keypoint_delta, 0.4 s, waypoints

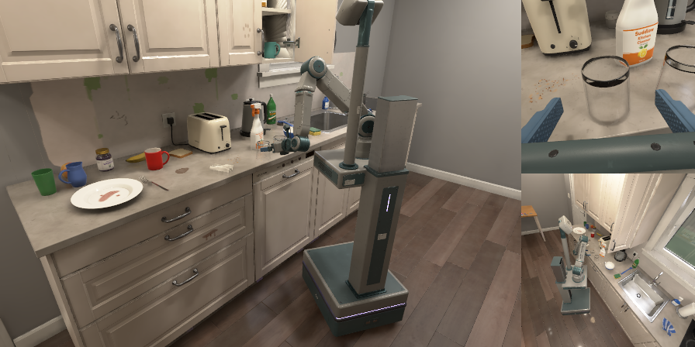R 52 505 1482, -57 32 76, 80 -2 61, 110. Base. Camera 1508, 0 40 91, 100 1 0

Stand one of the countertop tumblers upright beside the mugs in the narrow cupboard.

R468580539490423509490424509 B500500500
